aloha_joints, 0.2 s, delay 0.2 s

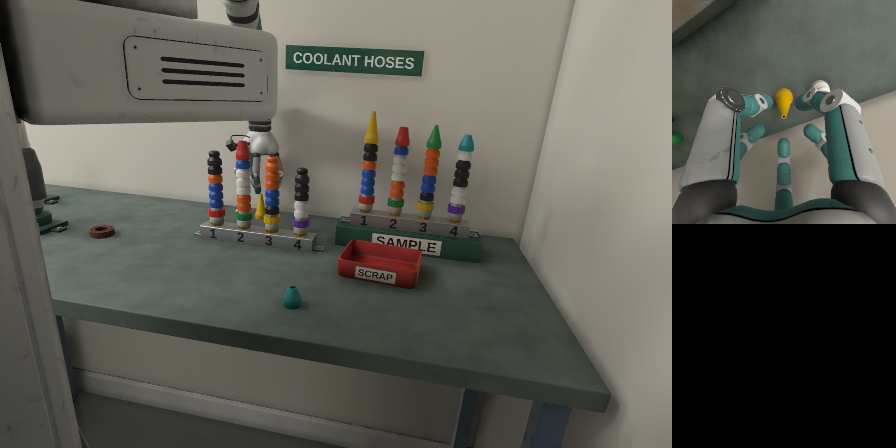R joints -44 71 62 0 47 0, 542 466 955, 0 0 -100, 71 70 0, 54, tips 0 -35 147, 33 -11 147, 20 28 146, -21 28 146, -33 -11 147. Torso joints 911. Base. Camera -85 -428 1231, 68 65 -33, 70 -71 6
[-0.768, 1.237, 1.089, -0.002, 0.814, -0.006, 0.34, 0.000, -0.035, 0.147, 0.033, -0.011, 0.147, 0.020, 0.028, 0.146, -0.021, 0.028, 0.146, -0.033, -0.011, 0.147, 0.911, 0.000, 0.000, 0.000]

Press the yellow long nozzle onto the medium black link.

[-0.767, 1.246, 1.082, -0.002, 0.806, -0.009, 0.34, 0.000, -0.035, 0.147, 0.033, -0.011, 0.147, 0.020, 0.029, 0.146, -0.021, 0.029, 0.146, -0.033, -0.011, 0.147, 0.911, 0.000, 0.000, 0.000]
